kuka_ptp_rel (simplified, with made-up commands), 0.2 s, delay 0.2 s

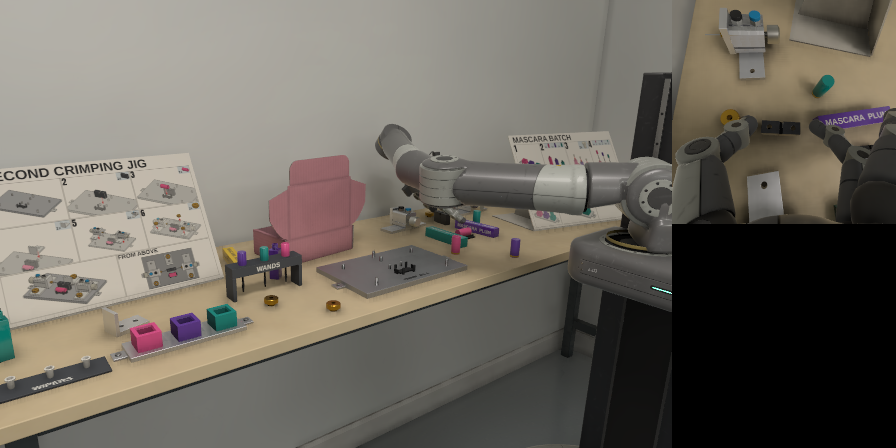R joints 50 92 -97 71 25 99 125, -65 -640 897, -63 13 -76, 12 99 7, 71, tips 0 -49 176, 30 125 157, 0 46 178, -30 125 157. Torso joints 691. Base. Camera 1120 454 1283, -56 -78 -27, -81 58 0

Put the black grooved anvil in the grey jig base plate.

PTP_REL {A1 0.05, A2 0.25, A3 0.15, A4 -0.04, A5 0.27, A6 -0.23, A7 0.23}
GRIP(57.1)
SET_thumb({thumb_x 0.0, thumb_y 2.5, thumb_z 0.0})
SET_middle({middle_x 0.0, middle_y -2.7, middle_z 0.0})
